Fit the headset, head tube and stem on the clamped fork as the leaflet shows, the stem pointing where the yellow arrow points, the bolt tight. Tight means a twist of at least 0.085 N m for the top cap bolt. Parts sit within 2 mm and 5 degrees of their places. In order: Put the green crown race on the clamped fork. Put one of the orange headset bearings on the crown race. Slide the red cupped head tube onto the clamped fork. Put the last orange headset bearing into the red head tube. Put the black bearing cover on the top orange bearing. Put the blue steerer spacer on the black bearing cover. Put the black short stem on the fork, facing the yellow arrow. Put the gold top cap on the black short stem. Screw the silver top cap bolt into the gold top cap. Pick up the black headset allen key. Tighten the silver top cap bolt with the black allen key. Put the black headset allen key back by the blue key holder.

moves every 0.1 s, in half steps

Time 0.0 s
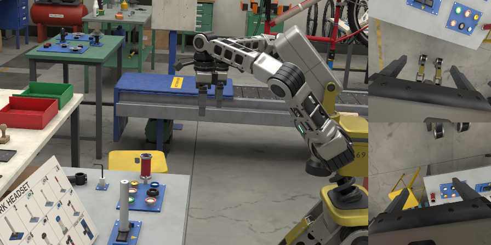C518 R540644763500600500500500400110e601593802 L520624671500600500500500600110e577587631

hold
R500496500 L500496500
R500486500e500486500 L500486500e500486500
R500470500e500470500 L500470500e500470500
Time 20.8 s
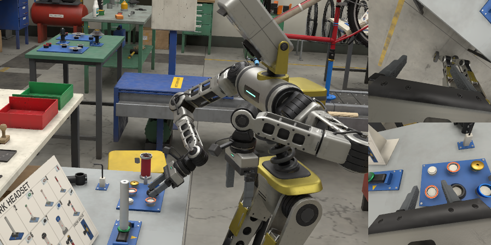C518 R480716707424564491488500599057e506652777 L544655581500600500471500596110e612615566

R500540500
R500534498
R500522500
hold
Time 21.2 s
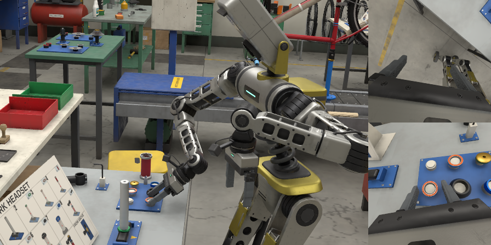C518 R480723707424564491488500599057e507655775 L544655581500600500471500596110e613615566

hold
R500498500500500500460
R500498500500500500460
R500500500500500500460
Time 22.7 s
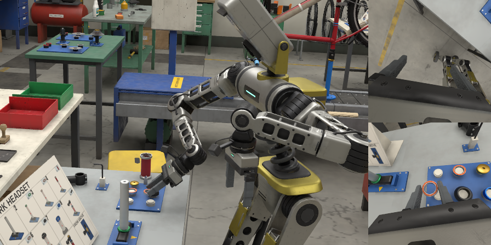C518 R477710701424564490487500599040e504652773 L544655581500600500471500596110e612615566

R479422430500494500500e463480452
R477422429500494500500e464476448
R477422429500494500500e466476446
R479422430500494500500
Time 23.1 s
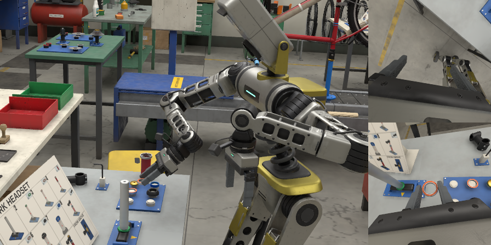C518 R473693686425565486482500598040e496648762 L544655581500600500471500596110e612615566

R479422430500494502500
R477422429500494502500
R477424429500492500500
R478428425500492500500
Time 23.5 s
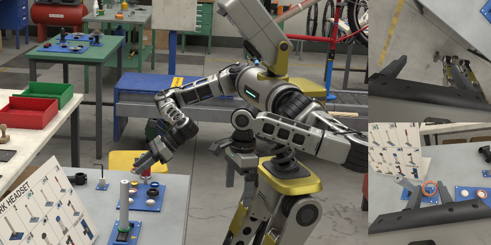C518 R468677671425564483478500597040e491641750 L544655581500600500471500596110e612615566

R475442417498492500500
R472460412498494500500
R474490421500494500500
R480514436
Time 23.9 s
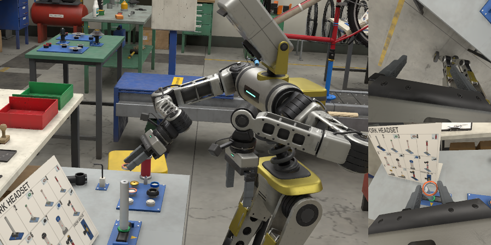C518 R463668653427565479473500596040e489637735 L544655581500600500471500596110e612615566

R490532462500496502500
R496536485
R500526498
hold
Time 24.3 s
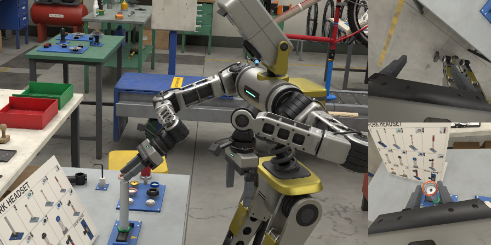C518 R461674648426564478471500596040e491639731 L544655581500600500471500596110e612615566

hold
hold
hold
R500508502
R500514500
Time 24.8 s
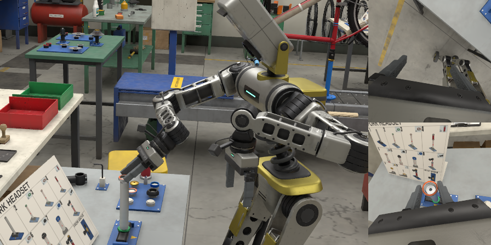C518 R461676648426564478471500596040e491639731 L544655581500600500471500596110e612615566

R498518500
R500520500
R500530500
R500546500
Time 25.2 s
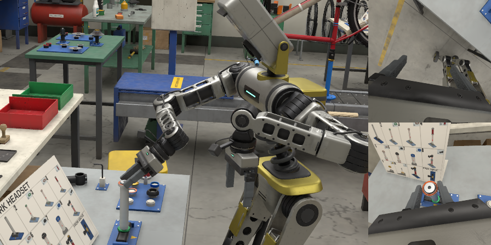C518 R461681648426564478471500596040e492642732 L544655581500600500471500596110e612615566

R500562500
R500576500
R500584502
R500584500
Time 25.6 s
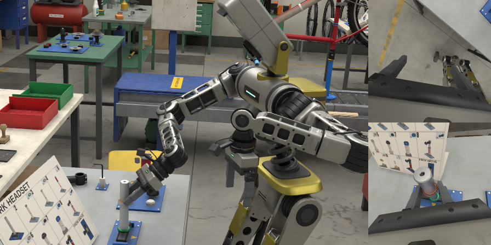C518 R461697648426564478471500596040e495648731 L544655581500600500471500596110e612615566

R500584500
R500580500
R500566500
R500550500
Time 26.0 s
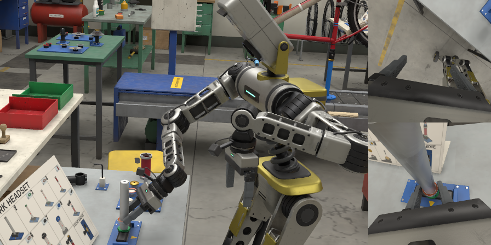C518 R461713648426564478472500596040e500655729 L544655581500600500471500596110e612615566

R500536502
R500524500
R500512500
hold
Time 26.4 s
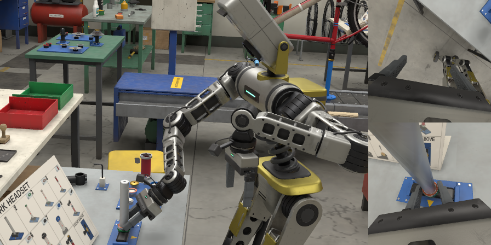C518 R461718648426564478471500596040e502657728 L544655581500600500471500596110e612615566

hold
R500500500500500498518
hold
hold
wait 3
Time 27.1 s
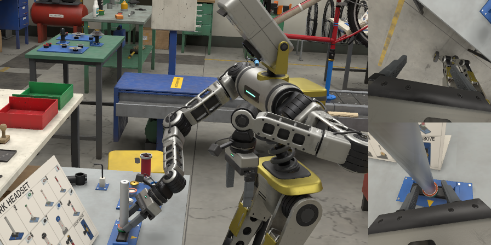C518 R461718648427565478471500596058e502657728 L544655581500600500471500596110e612615566

R521494507
R542484517
R551476537500504500500
R545470560500508500500
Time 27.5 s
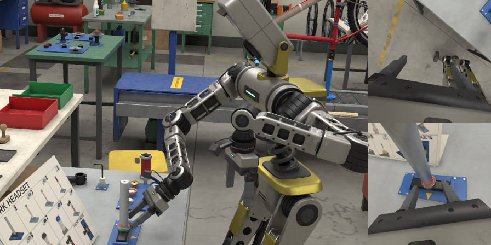C518 R468714652427565479472500596058e501658732 L544655581500600500471500596110e612615566

R527468583500512500500
R508466599500514500503e486484577
R499466605500516498500e487478583
R497468609500518498504e493478584
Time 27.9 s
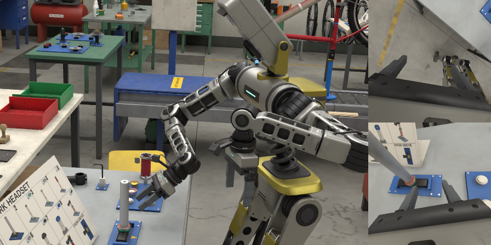C518 R472707671426565485481501598061e498655748 L544655581500600500471500596110e612615566

R497468609502518498500
R497468609502516500500
R497472609500516500500
R496476611500518500503
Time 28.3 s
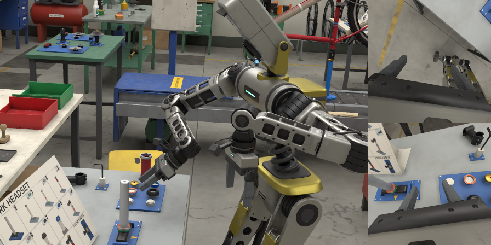C518 R472701694425566494493501600062e499650767 L544655581500600500471500596110e613615566

R498482611502518500500
R499486609502516500500
R499490609500516500500
R498490611500516502500
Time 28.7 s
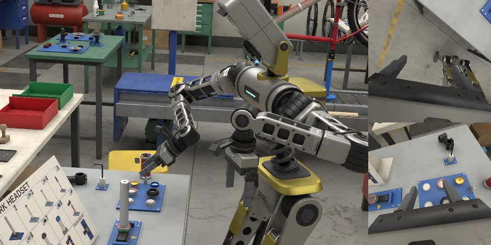C518 R471697718425566504505500600065e506643786 L544655581500600500471500596110e613615566

R500492611502516502500
R500494611502516500504
R500494611500516500500
R500492611500516500505
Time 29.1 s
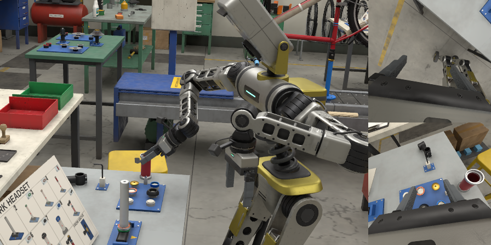C518 R471696742425565512517500599069e517632802 L544655581500600500471500596110e612615566

R500494611500516502500
R499494609500516502500
R500494599502516500500
R500496585502512500500
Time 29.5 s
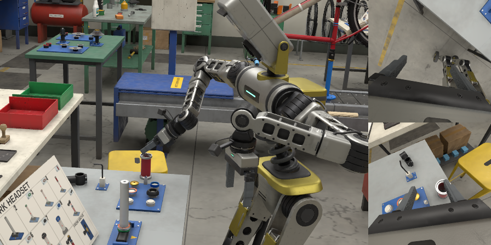C518 R471694765427565521528500596070e530621812 L544655581500600500471500596110e612615566

R499510557500508500500
R499524530500504500500
R500520510
hold
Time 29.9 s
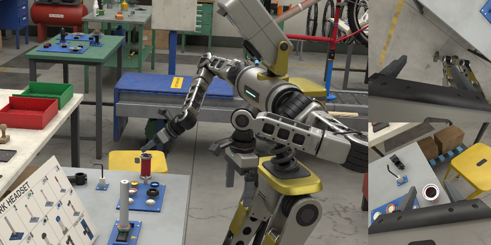C518 R471697773427564524531500595070e533618813 L544655581500600500471500596110e612615566

hold
hold
R499518496
R499536496
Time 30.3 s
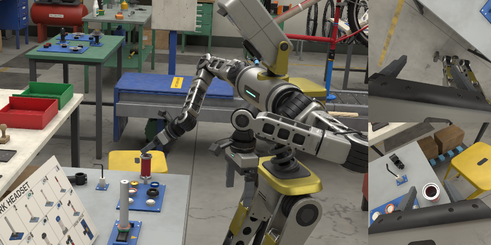C518 R471700772427564524531500595070e532619813 L544655581500600500471500596110e612615566

R500542498
R500536498
R500520498
hold
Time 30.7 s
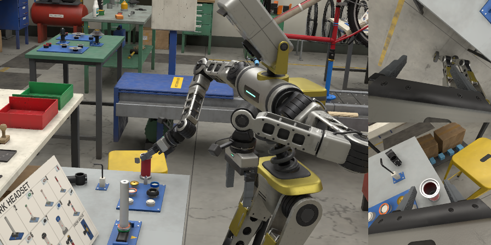C518 R471706772427564524531500595070e529624811 L544655581500600500471500596110e612615566

R500500500
R500500500500500500460
R500500500500500500460
R500500500500500500460
R500500500500500500490
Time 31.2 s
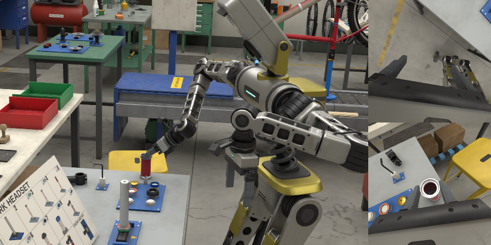C518 R471706772427564524531500595049e529624811 L544655581500600500471500596110e612615566

R500500500500500500490
R500500500500500500490
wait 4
R500484500
R499466496
R494446477500498500500
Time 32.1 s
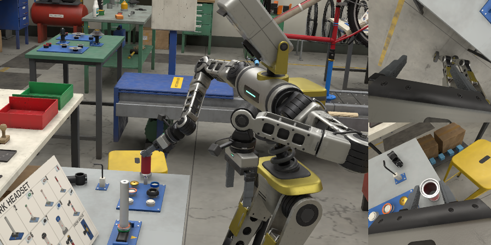C518 R471702772428565524531500595049e530622811 L544655581500600500471500596110e612615566

R489436456500494500500
R482428434500490502500
R478424423500488502500
R477420417500486500500e464502482
